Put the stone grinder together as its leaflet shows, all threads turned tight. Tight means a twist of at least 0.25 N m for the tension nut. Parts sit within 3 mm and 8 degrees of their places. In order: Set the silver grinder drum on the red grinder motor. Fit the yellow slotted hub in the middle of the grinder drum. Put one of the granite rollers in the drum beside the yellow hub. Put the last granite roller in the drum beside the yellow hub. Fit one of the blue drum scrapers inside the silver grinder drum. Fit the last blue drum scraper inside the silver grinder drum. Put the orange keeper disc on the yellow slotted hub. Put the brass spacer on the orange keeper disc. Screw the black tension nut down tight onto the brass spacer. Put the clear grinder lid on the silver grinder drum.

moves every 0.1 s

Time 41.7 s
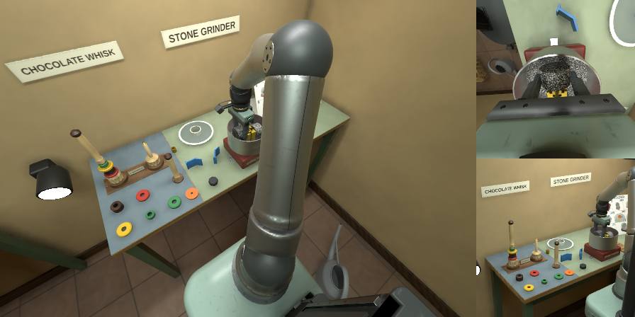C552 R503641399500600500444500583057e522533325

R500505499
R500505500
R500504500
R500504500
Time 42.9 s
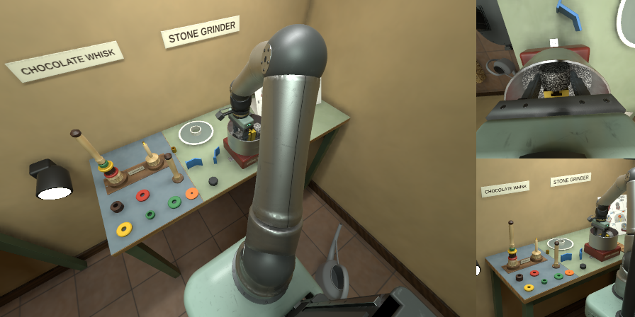C552 R503648399500600500444500583057e522536329

hold
hold
R500501500500500500513
hold
R500500500
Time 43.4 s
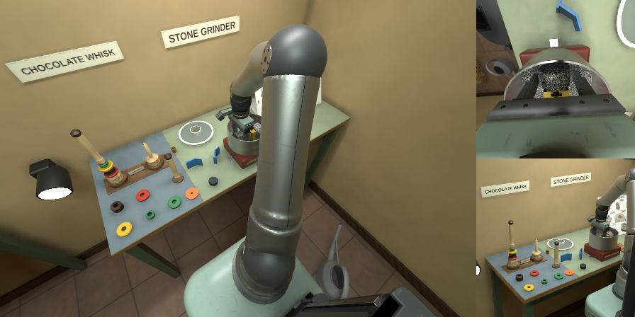C552 R503649399500600500444500583070e522536329

hold
hold
hold
R500488500
R500474500500499500500
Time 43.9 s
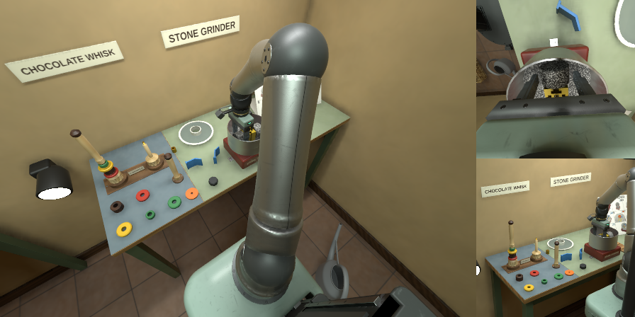C552 R503645399500600500444500583070e522535328

R497463498500495500500
R491460497500490500487
R476466493500482500500
R461478490500475500477
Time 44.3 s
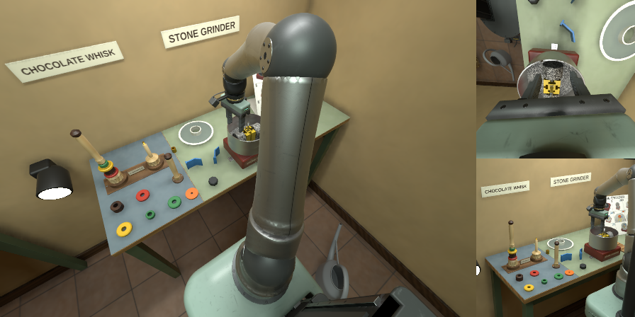C552 R495629397500600500428500569045e521530320

R455500489500470500500e494501503
R458521489499468500486
R466536491499468500500
R473543493500469500500
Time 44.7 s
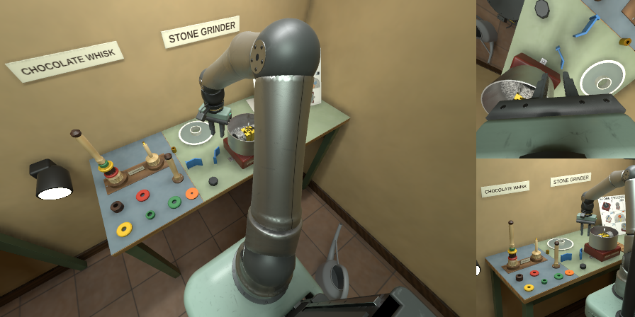C552 R478640392500600500404500527029e518533325

R483547495500473500500
R490545497500477500500
R495536498500484501500e502516520
R498525499501491501500e502512514
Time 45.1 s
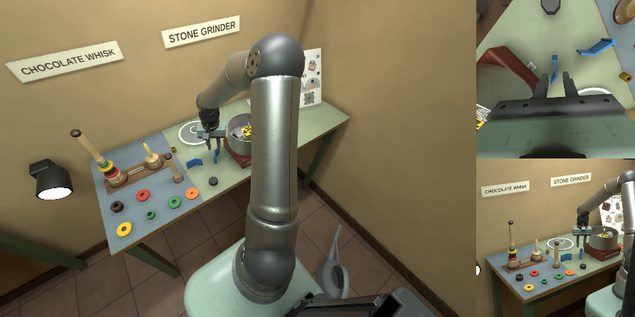C552 R474657391500600500400500497029e517540336

R500513500501496500500
hold
hold
hold
R500507500
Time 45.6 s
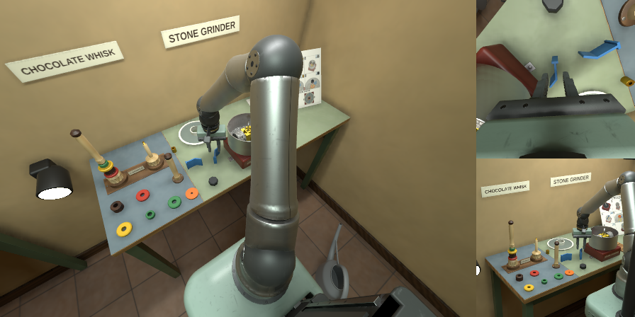C552 R474659391500600500400500495029e517542337

R500515500
R500518500
R500517500
R500513500
